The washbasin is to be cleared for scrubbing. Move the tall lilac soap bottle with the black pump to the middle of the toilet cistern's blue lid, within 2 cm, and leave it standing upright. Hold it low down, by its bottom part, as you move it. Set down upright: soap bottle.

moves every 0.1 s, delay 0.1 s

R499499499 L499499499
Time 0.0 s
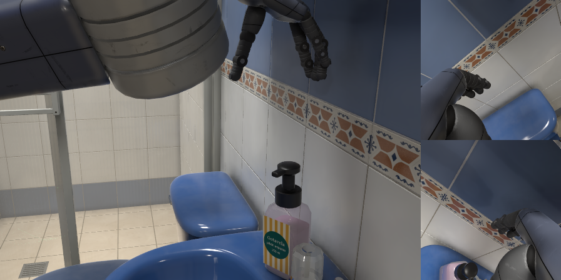C517 R527516404500600500598500520096t515488623i521606624m504606625r487607622l472604602e493496326 L480520483500600500402500480096t515512623i521394624m504394625r487393622l472396602e407515521

L501502495499499499500e500499500
L503507489497498498500e495497501
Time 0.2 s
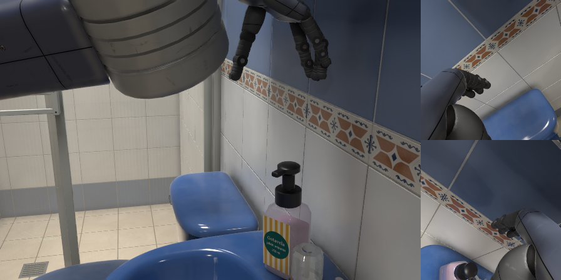C517 R527516404500600500598500520096t515488623i521606624m504606625r487607622l472604602e493496326 L480520483500600499402500480096t515512623i521394624m504394625r487393622l472396602e407515521

L507514481494496496500e497500500
L510521473491495495500
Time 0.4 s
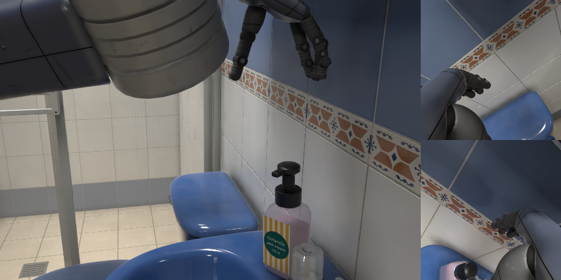C517 R527516404500600500598500520096t515488623i521606624m504606625r487607622l472604602e493496326 L482523480502600496403501477096t515512623i521394624m504394625r487393622l472396602e406514521

L513527467489494494500
L515529464488492493500
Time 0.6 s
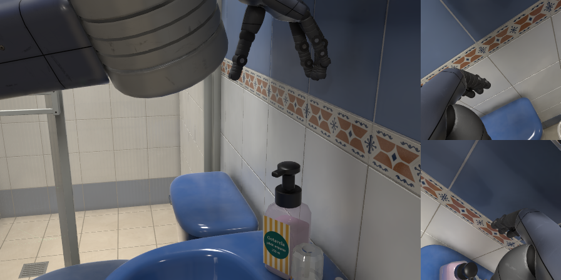C517 R527516404500600500598500520096t515488623i521606624m504606625r487607622l472604602e493496326 L484528473506599489404503473096t515512623i521394624m504394625r487393622l472396602e407516521

L515529462488492492500
L515530462488493492500e519536488
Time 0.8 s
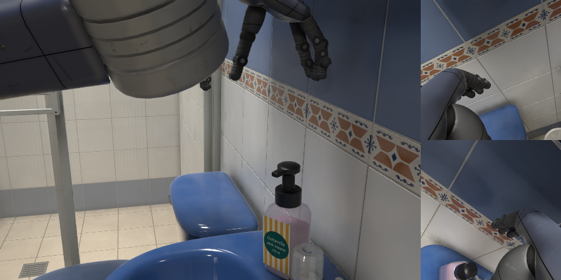C517 R527516404500600500598500520096t515488623i521606624m504606625r487607622l472604602e493496326 L488535465513597480406505467096t515512623i521394624m504394625r487393622l472396602e411522520

L515530462488492492500
L515530462487492492500
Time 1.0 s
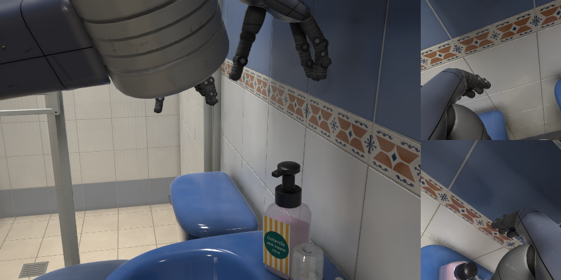C517 R527516404500600500598500520096t515488623i521606624m504606625r487607622l472604602e493496326 L492541457519594472408507461096t515512623i521394624m504394625r487393622l472396602e415530517

L515530462487492492500
R499500499 L515530463488492493500e513536478
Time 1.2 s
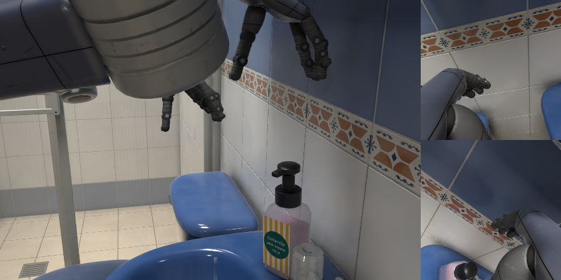C517 R527516404500600500598500520096t515488623i521606624m504606625r487607622l472604602e493496326 L496548448526590464411508455096t515512623i521394624m504394625r487393622l472396602e418538514

L515530463488492493500e510535475
L515531463488492492500e506538472
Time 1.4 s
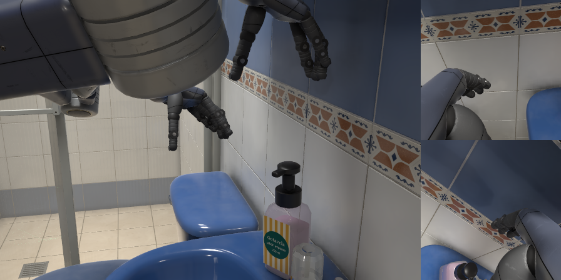C517 R527516404500600500598500520096t515488623i521606624m504606625r487607622l472604602e493496326 L500555440533585458415508449096t515512623i521394624m504394625r487393622l472396602e421546509

L515531462488492492500e503538469
L515530462488492492500e500537466
